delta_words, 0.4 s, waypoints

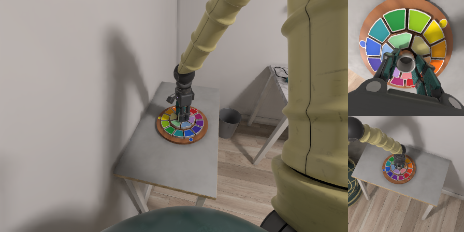R 43 541 562, 1 100 0, -30 1 96, 41. Base. Camera 608, 0 70 71, 100 0 0

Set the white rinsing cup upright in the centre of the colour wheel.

R right 1 down 1 near 1 close 10 B500500500
